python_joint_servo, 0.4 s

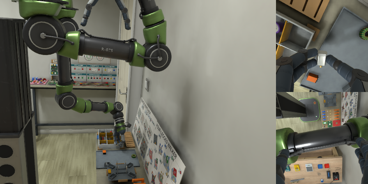R joints -4 76 129 -3 115 2, 273 -202 1619, 0 0 -100, 100 0 0, 126, tips 0 -75 146, 12 74 147, -12 74 147. L joints 24 -6 84 41 -81 82, 409 285 862, 0 0 -100, 39 -92 0, 15, tips 0 16 144, 12 -16 146, -12 -17 146. Torso joints 829. Base. Camera 235 -981 1625, 20 93 -30, 98 -18 8
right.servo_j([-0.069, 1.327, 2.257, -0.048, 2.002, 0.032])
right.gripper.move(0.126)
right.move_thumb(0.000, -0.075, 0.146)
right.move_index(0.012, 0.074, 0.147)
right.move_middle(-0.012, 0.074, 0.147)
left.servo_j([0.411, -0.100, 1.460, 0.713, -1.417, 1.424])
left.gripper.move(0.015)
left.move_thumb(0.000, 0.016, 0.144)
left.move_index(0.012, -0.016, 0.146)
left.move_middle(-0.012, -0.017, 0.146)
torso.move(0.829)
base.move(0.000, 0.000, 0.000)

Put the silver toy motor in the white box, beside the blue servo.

right.servo_j([-0.069, 1.325, 2.256, -0.048, 2.005, 0.032])
left.servo_j([0.541, -0.253, 1.599, 0.662, -0.997, 1.944])
left.gripper.move(0.000)
left.move_thumb(0.000, 0.010, 0.142)
left.move_index(0.012, -0.010, 0.144)
left.move_middle(-0.012, -0.011, 0.144)
